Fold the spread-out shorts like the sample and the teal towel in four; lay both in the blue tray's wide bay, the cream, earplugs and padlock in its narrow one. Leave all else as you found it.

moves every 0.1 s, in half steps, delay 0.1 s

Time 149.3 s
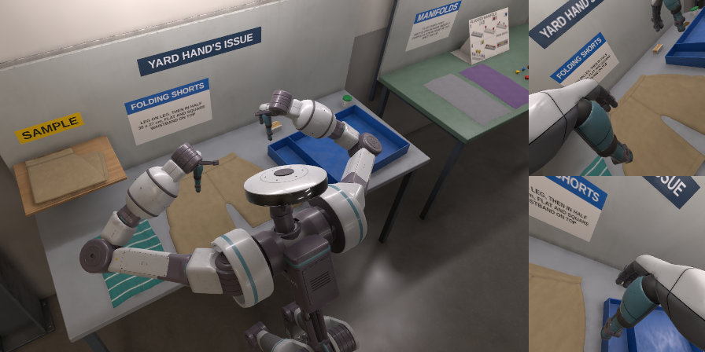C547 R513803610501600499477501597092t521501655i530612655m506616654e620801574 L442800529499600500515500401096t521500653i530384655m506383654e369802438

R465526516503520500500t500500498i500500499m500496500e473476514 L581526523499526499500t500495500i500504500m500505500
R465526518500520500500t500507499i500497500m500495500e468476516 L584528523500526500500t500496500i500505500m500505500
R465528518500522500500t500503500i500496500m500498500e468476516 L585530525501526499500t500497500m500505500
R465530518500522500500t500512501i500490500m500494500e468476516 L585530525501528499500t500496500i500505500m500505500
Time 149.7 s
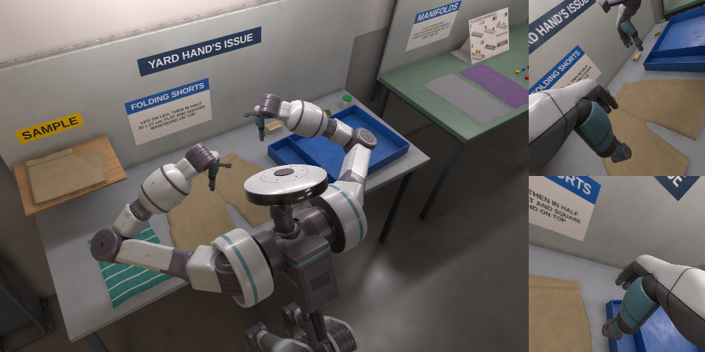C547 R506808614501600500491501600086t521504653i530610655m506610654e615797577 L458805533499600499497499400086t521496653i530389655m506389654e373806451

R464532517501522501500t500502500i500497500m500498500e463476515 L583532525501528499500i500504500m500504500
R465532518501522501500t500504500i500497500m500495500e464478514 L583532525501528499500i500505500m500504500
R465534518501522501500t500501499m500497500e461476514 L583536525500528497500t500497500m500504500
R467536517500522500500t500503500i500497500m500495500e463478513 L584536526500530497500t500496500i500504500m500504500
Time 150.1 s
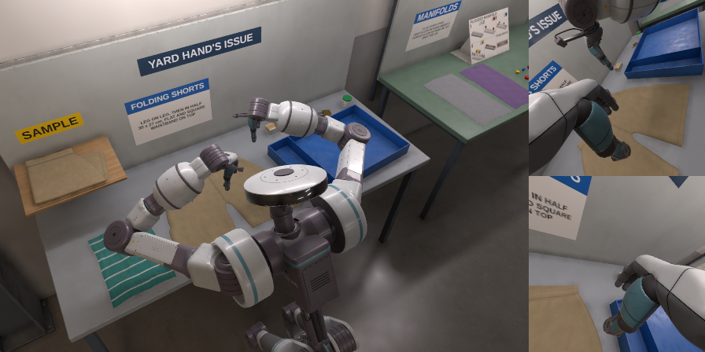C547 R499814618500600500507500600076t521509654i530605655m506606654e608792580 L475811538499600500478500403077t521492653i530395655m506394654e380811463

R467538517500522500500t500504500i500497500m500496500e460478513 L583540525500530500500i500504500m500504500
R467538517500522500500t500505500i500496500m500495500e457474512 L581540523501528499500t500496500i500504500m500504500
R468540519500522500500i500496500e459478511 L581540523501528499500t500496500i500504500m500504500
R467538517501522501500t500504500i500495500m500496500e460478510 L580540522501528499500t500496500i500504500m500504500
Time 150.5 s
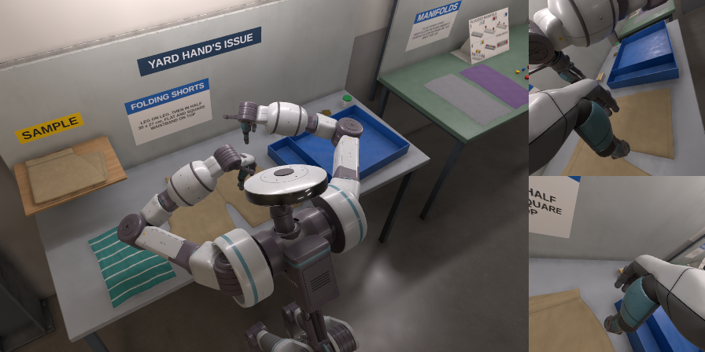C547 R492822621500600499522501597067t522514653i530601655m506601655e599787582 L491819543500600499459499409068t521488653i530399655m506399654e388816474

R468538516503522500500t500504500m500497500e454476509 L578540523501528499500t500496500i500504500m500504500
R471540516501522499500t500504500i500496500m500496500e456480508 L576542520501528499500t500496500i500504500m500504500
R472540517500520500500t500504500i500497500m500496500e454492507 L574540521501528499500t500496500i500504500m500504500
R472540517500520500500t500504500i500496500m500495500e456494505 L571540521501526499500t500496500i500504500m500504500
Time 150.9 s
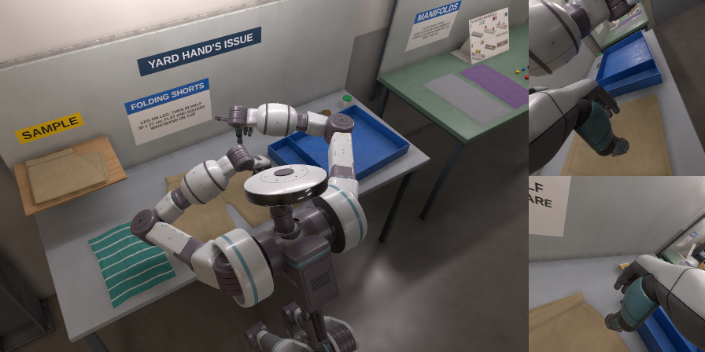C547 R486830625500600500537500593058t522518653i530596655m506596655e590783584 L507827548499600500441500419059t521483653i529404655m506404654e397822483

R474540516501520501500t500504500i500496500e453488505 L568540521499526499500t500496500i500504500m500504500
R474538516501520501500t500504500i500496500m500496500e450484505 L567540520499524499500t500495500i500504500m500504500
R475536515500518500500t500504500e459494503 L566540518501520499500t500495500
R477536513500516500500t500504500i500497500 L563542518501512499500t500499500m499500500
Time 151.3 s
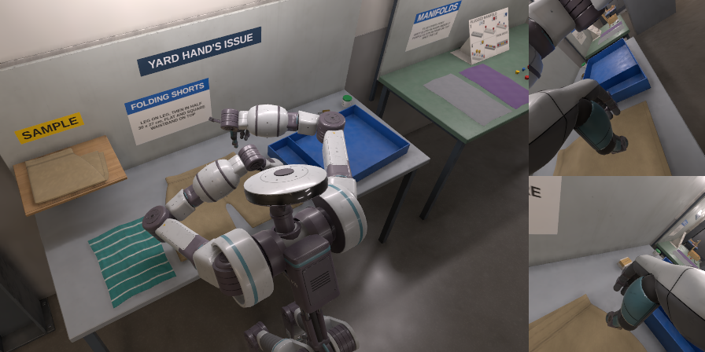C547 R481838628500600500550500587049t522522653i530591655m506591654e581781585 L521835552500600499428499431049t521478653i529409655m506409654e406826490

R478538512500514500500t500512498i500492499m500496499 L559542517501508499500t500493499i500505499m500503499
R478542512500512500500t500501500i501500500m499500500 L556544514501508499500t500499500i501500500m499500500
R481540512503510500500i500502500m500501500 L552546515501508499500t500497500i500501500m500501500
R483540511503508500500 L549546515501508499500t500501500i500497500m500499500
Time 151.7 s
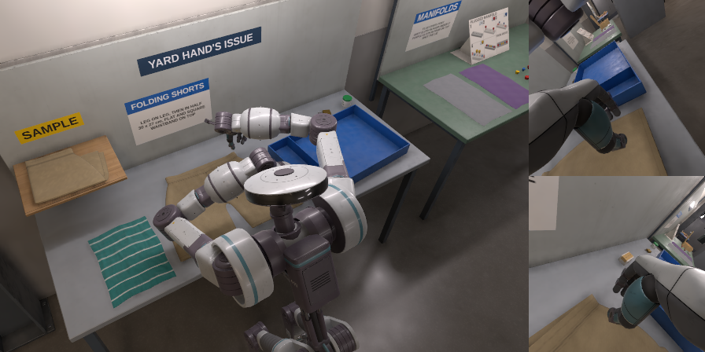C547 R476846631500600499558501582039t522529653i530587654m506589654e573784585 L533844555500600500423500436043t522474653i530411654m506410654e415830495

R484540509501508501500m500501500 L545546513500506500500m500499500
R484540509500508500500 L546542512500506500500i500499500
R487540509500508500500 L541542512501506499500
R487536509500506500500 L538540511501506499500e525514510
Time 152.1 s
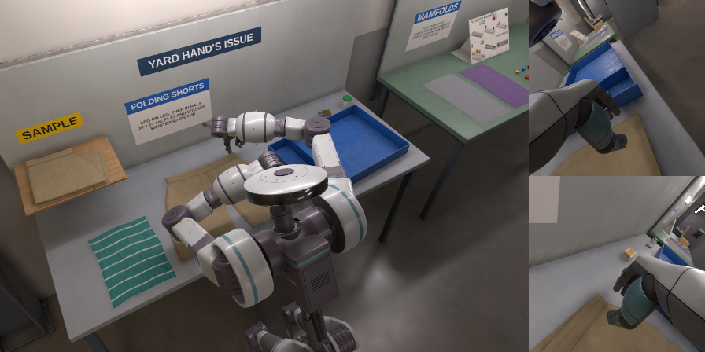C547 R473854633500600500562500578045t522526653i530590654m506591654e567788585 L542853558500600499421499439045t521475653i530409654m506409654e423835498

R488534508500506500500 L532536508501506499500
R490530507500506500500 L529532508501506501500
R494520505 L521520505
hold
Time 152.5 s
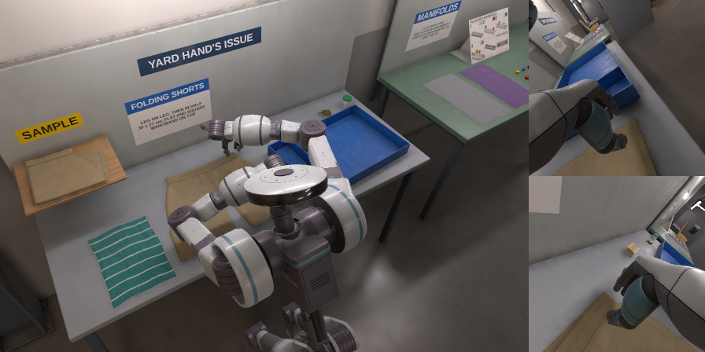C547 R471860634500600499566501575045t522526653i530590654m506591654e563792584 L548860560500600500418499443045t521475653i530410654m506409654e428838500

hold
hold
hold
R500506500 L500508500
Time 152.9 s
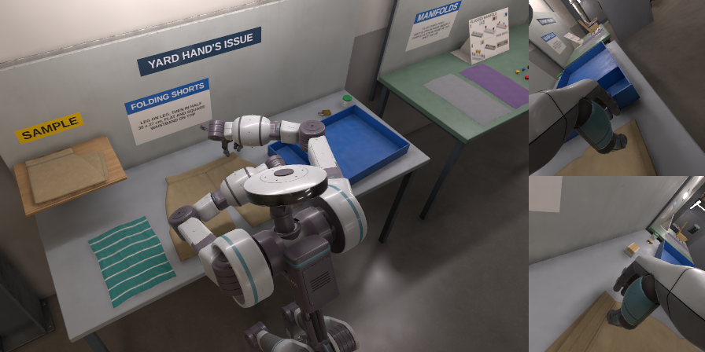C547 R471860634500600499566500575045t522526653i530590654m506591654e562792584 L549860560500600500418500443045t521475653i530410654m506409654e429838500

R503512500 L500514500
R504520502 L499522499
R504522502 L499524499500500497500
R504524502503500500500 L499526499
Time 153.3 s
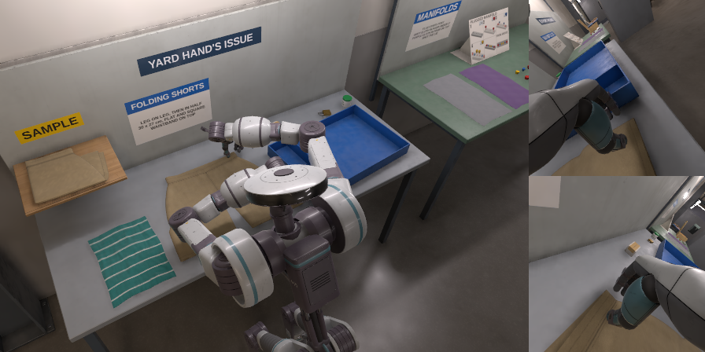C547 R471863635500600499566500575045t522526653i530590654m506591654e562793584 L549863560500600500418500443045t521475653i530410654m506409654e429839499

R504524502 L500526500
R504520502 L500522500
R504516502 L500520500
R501510501
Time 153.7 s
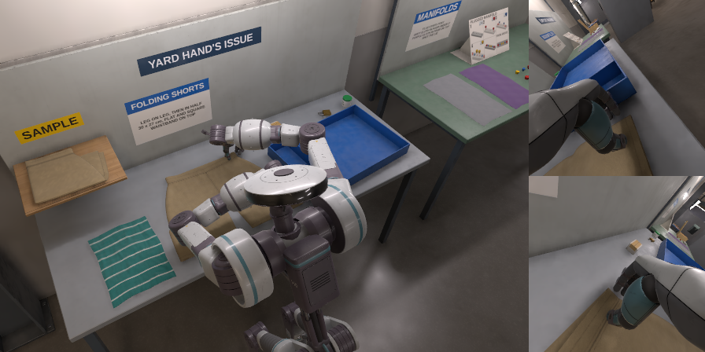C547 R472868635500600501566499575045t522526653i530590654m506591654e563795584 L549868560501600500418501443045t521475653i530410654m506409654e428842497

L500504500
hold
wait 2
R500502500 L501502499
R500504500 L500506500
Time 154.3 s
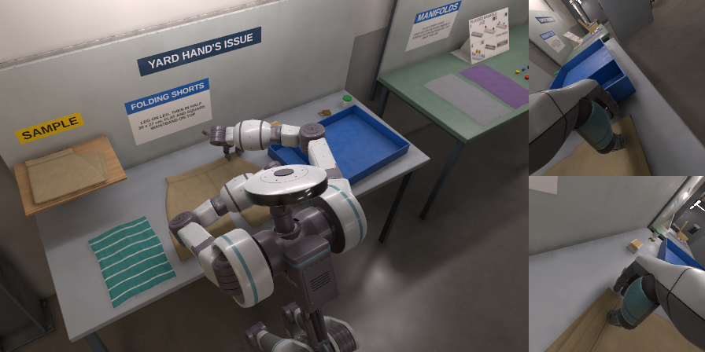C547 R472868635500600501566499575045t522526653i530590654m506591654e563796584 L549869560501600500418501443045t521475653i530410654m506409654e428843496

R500508500 L500508500
R500508500 L500506500
R499508499 L500506500
R500506500 L500506500
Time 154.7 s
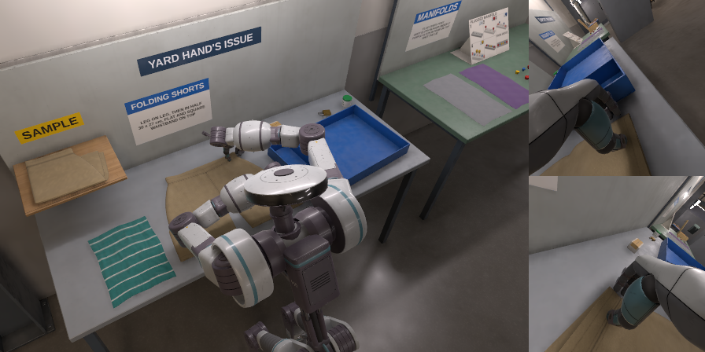C547 R472870635500600501566500575045t522526653i530590654m506591654e563796584 L549870560501600500418501443045t521475653i530410654m506409654e428843496

R500508500 L500508500
R500508500 L500506500
R500510500 L500508500
R500508500
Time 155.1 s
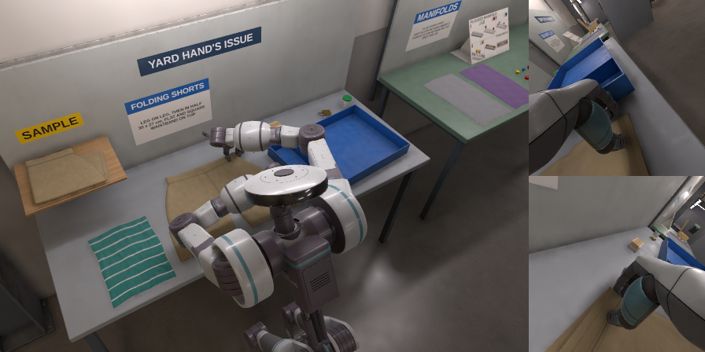C547 R472870635500600501566500575044t522526653i530590654m506591654e563797584 L549871560501600500418501443044t521475653i530410654m506409654e428844496

Rt500499500 L499506501
Rt500501500i500499500m500499500 Lt501499500i500501500m500501500
R500508500t500504500i500498500 Lt501498500
Rt501512498i500493499m500496499 Lt501491499i500506499m500503500
R500508500t502523495i500486497m500493498 L497506500t500498500i500502500
R500508500t503532491i500480495m500489497 Lt501497500i500502500m500501500
